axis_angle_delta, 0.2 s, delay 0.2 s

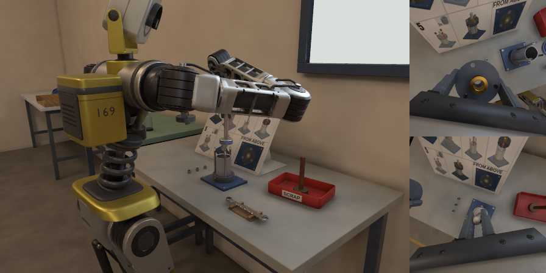R 407 -26 263, 37 21 -90, 49 -87 0, 15. L 407 209 210, 28 -19 -94, -56 -83 0, 84. Base. Camera -364 -765 473, 64 72 -26, 74 -67 -2

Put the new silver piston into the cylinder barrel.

right position: -0.5 1.0 -0.7; rotation: 0.17 -0.29 0.94 1.1; gripper: 0.0
left position: 0.0 0.0 0.1; rotation: -0.36 -0.93 -0.08 0.1; gripper: 7.3
base: 0.0 0.0 0.0
